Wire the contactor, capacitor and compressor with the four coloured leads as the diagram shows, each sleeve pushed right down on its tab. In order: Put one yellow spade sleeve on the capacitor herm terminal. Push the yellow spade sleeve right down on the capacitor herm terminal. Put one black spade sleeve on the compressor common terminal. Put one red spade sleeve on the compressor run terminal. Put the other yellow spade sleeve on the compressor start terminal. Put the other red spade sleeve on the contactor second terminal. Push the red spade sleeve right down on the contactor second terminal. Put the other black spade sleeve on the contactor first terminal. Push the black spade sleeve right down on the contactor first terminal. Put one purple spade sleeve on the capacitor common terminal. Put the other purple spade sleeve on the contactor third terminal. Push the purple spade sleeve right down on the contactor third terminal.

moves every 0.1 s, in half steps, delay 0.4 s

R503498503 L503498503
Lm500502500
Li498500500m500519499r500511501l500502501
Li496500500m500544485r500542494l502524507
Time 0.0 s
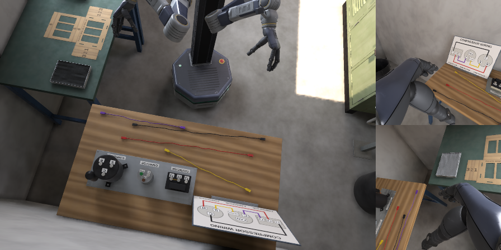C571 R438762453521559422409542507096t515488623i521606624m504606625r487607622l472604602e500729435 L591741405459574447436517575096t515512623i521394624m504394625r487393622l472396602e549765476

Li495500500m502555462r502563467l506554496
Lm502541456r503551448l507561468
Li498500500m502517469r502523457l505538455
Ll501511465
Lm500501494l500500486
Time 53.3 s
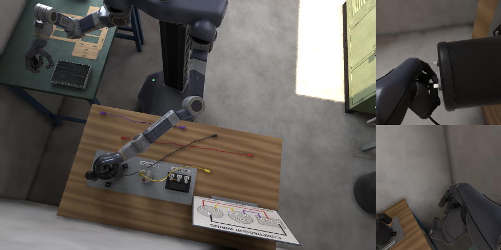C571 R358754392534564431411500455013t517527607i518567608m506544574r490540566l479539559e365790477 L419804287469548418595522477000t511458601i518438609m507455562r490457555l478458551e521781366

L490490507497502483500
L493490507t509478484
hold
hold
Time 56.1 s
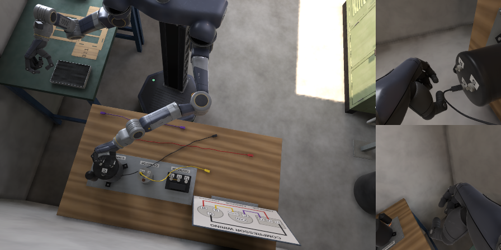C571 R358755391534564432411500455013t517527607i518567608m506544574r490540566l479539559e365790477 L420788299479551417597504478009t517470606i518435608m507457573r490460565l479461559e529760361

L510506527526478516500
L513508529526478516500
L515512531526478516500
L515514531526478516500
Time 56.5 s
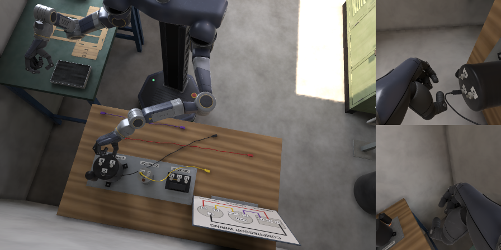C571 R358755391534564432411500455013t517527607i518567608m506544574r490540566l479539559e365790477 L423787307484562423598517493009t517471607i518435608m506457574r490460566l479461559e532765362

L516514529526476516500
L516516529526476516500e502528507
L516520532524478515500e504526507
L516520532524478515500e504530510
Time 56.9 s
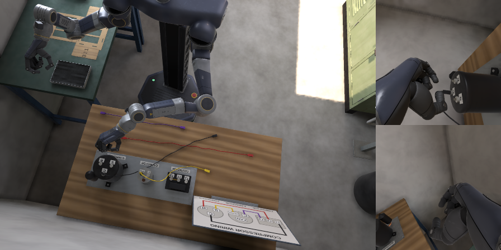C571 R358755391534564432411500455013t517527607i518567608m506544574r490540566l479539559e365790477 L426790314488575435595528514009t517471607i518435608m506457574r490460566l479461559e533772363

L518520531526478516500e503534511
L519524532526478516500e505534513
L520526531526478516500
L519524529524478515500
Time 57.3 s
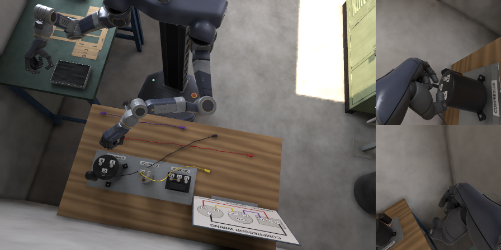C571 R358755391534564432411500455013t517527607i518567608m506544574r490540566l479539559e365790477 L429795321489585448587534537009t517471607i518435608m506457574r490460566l479461559e534778365

L516526529524478515500
L518526528524478518500
L519526526526478516500
L518526525524478515500
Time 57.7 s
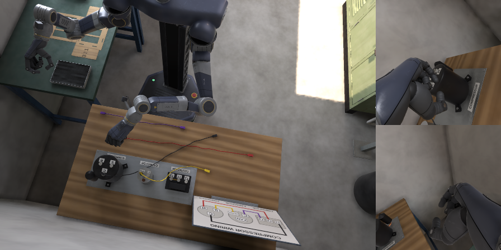C571 R358755391534564432411500455013t517527607i518567608m506544574r490540566l479539559e365790477 L433801328485592464574535557009t517471607i518435608m506457574r490460566l479461559e535786368

L516528524524478515500
L515528522526478516500e503530520
L515526519526478516500
L515526517526478516500
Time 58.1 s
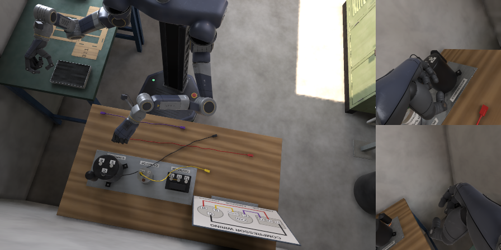C571 R358755391534564432411500455013t517527607i518567608m506544574r490540566l479539559e365790477 L436807334478595479559530575009t517471607i518435608m506457574r490460566l479461559e536795373

L513526515524478515500
L512526514524478515500
L510524510526478516500
L507526507524478515500
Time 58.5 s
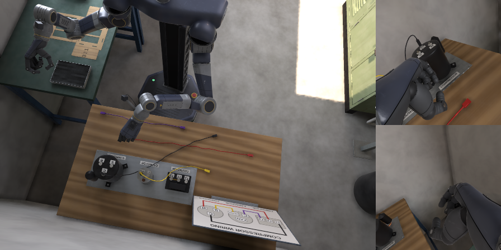C571 R358755391534564432411500455013t517527607i518567608m506544574r490540566l479539559e365790477 L438814339469595493541520589009t517471607i518435608m506457574r490460566l479461559e537802378

L504532504520480514500
L494542503514488511500e498518520
L483554503507494504500e493514516
L479556505e489514514
